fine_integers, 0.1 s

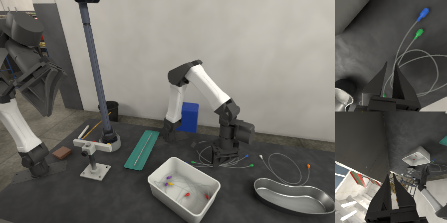R 280 -144 374, 65 39 -65, -76 38 -53, 11. L 329 391 29, 9 2 -100, -94 33 -8, 21. Camera 777 -7 602, -81 33 -49, 38 92 0
28035,-14394,37397,-13928,18116,-1164,1131,32946,39058,2935,-17765,24922,-575,2053

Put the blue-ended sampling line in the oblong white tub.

28044,-14389,37388,-13929,18140,-1161,1132,33335,38945,2566,-17729,24920,-663,2041
